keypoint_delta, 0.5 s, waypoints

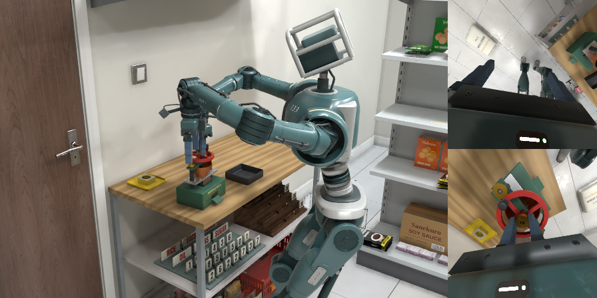R -94 692 1798, 0 100 0, 54 0 -84, 25. L -101 550 1418, 0 100 0, 11 0 99, 110. Base. Camera 904, 0 35 93, 100 0 0

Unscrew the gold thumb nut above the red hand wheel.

R500501499510500517490500483 L500500500
